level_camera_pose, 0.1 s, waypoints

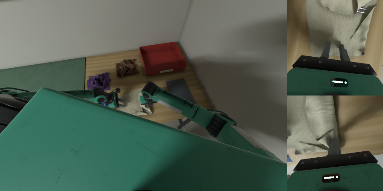R 34 738 313, 0 100 0, 98 0 20, 0. L -152 763 333, 52 85 11, 20 0 -98, 30. Base. Head 18 62. Camera 780, 0 88 47, 100 0 0
R508685328500600500598500520000 L462691333552585511520500402030 B500500500 E500500

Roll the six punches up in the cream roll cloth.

R506684325500600500598500520000 L462692333553584511520500402030 E499500
